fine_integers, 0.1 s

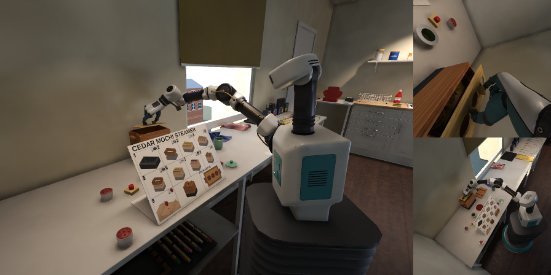R 704 -450 1111, 43 -31 -85, 65 76 6, 38, tips 15 10 124, 15 80 126, 6 45 63, -10 43 56, -22 42 50. Base. Camera 323 591 1399, 4 -94 -34, -100 -5 1
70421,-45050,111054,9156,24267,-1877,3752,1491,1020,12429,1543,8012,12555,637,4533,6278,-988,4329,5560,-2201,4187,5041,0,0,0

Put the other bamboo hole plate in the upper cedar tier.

70553,-45088,110979,9239,24452,-1744,2237,1593,2286,12335,1632,6825,12431,639,4457,6243,-1001,4267,5585,-2165,4189,5034,-11,2,-5
